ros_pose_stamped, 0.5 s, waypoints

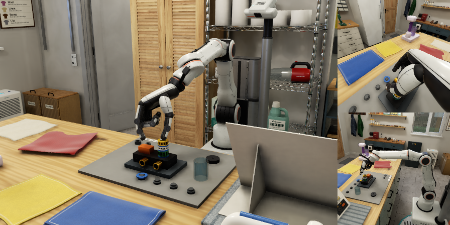R 762 -27 160, 43 21 -88, 42 -91 -1, 31, tips 22 31 177, 21 103 178, 9 62 105, -14 57 94, -30 55 84. Base. Camera 1719 571 578, -84 -47 -29, -48 88 -2
pose: {position: {x: 0.7624, y: -0.0271, z: 0.1599}, orientation: {x: -0.946, y: -0.209, z: -0.240, w: 0.058}}
gripper: {position: 0.0307}
thumb: {thumb_x: 0.0218, thumb_y: 0.0306, thumb_z: 0.1769}
index: {index_x: 0.0215, index_y: 0.1032, index_z: 0.1779}
middle: {middle_x: 0.0089, middle_y: 0.0619, middle_z: 0.1052}
ring: {ring_x: -0.0145, ring_y: 0.0568, ring_z: 0.0941}
little: {little_x: -0.0304, little_y: 0.0551, little_z: 0.0844}
base: {forward: 0.0000, left: 0.0000, turn_left: 0.000}

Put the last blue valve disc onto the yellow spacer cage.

pose: {position: {x: 0.8104, y: -0.0335, z: 0.0983}, orientation: {x: -0.985, y: -0.149, z: -0.090, w: 0.011}}
thumb: {thumb_x: 0.0217, thumb_y: 0.0302, thumb_z: 0.1769}
index: {index_x: 0.0214, index_y: 0.1028, index_z: 0.1778}
middle: {middle_x: 0.0088, middle_y: 0.0622, middle_z: 0.1054}
ring: {ring_x: -0.0146, ring_y: 0.0569, ring_z: 0.0942}
little: {little_x: -0.0300, little_y: 0.0551, little_z: 0.0845}
